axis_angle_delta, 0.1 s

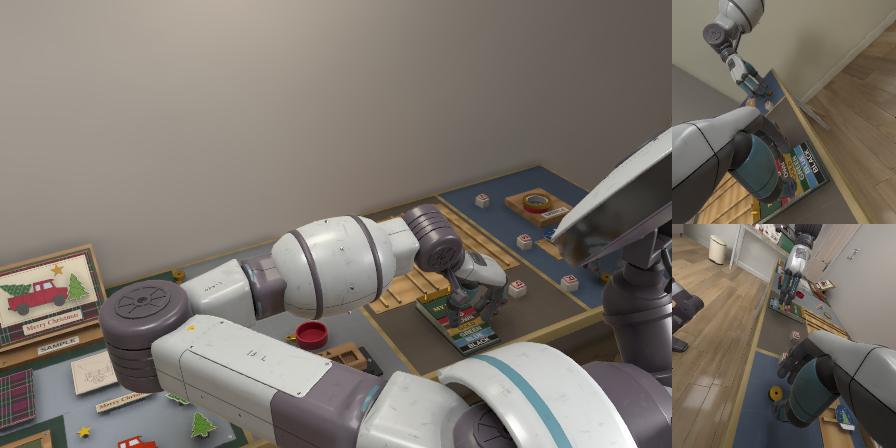R 602 -397 40, 1 1 -100, 23 97 1, 38, tips 21 28 153, 33 87 154, 9 87 154. L 574 -51 50, 24 2 -97, -9 100 0, 41, tips 21 -28 153, 34 -88 155, 9 -89 155. Base. Camera -238 490 819, 81 -29 -51, -37 -93 -5

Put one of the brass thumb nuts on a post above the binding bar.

right position: -0.4 0.0 -2.0; rotation: 0.98 -0.18 0.00 1.4; gripper: 3.8; thumb: 0.0 0.0 0.0; index: 0.0 0.0 0.0; middle: 0.0 0.0 0.0
left position: 0.0 0.0 0.0; thumb: 0.0 0.0 0.0; index: 0.0 0.0 0.0; middle: 0.0 -0.1 0.0
